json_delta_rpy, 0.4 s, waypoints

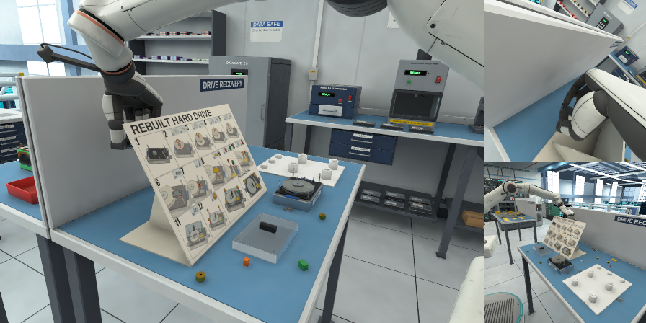R 852 142 171, 4 3 -100, 68 -73 1, 6, tips 25 46 155, 26 84 157, 9 63 93, -14 60 83, -31 58 75. Base. Camera 182 433 369, 66 -69 -31, -71 -70 4

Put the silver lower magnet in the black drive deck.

{"arm": {"position": {"x": -18.7, "y": -80.0, "z": 84.8}, "rotation": {"roll": 0.9, "pitch": -1.2, "yaw": 11.7}, "grip": 0.00, "thumb": {"thumb_x": 1.0, "thumb_y": 12.0, "thumb_z": -5.0}, "index": {"index_x": 1.2, "index_y": -11.5, "index_z": -5.5}, "middle": {"middle_x": 0.0, "middle_y": 1.1, "middle_z": -2.7}, "ring": {"ring_x": -0.3, "ring_y": 1.3, "ring_z": -2.6}, "little": {"little_x": 1.0, "little_y": 1.1, "little_z": -2.3}}, "base": {"forward": 0.0, "left": 0.1, "turn_left": 0.0}}
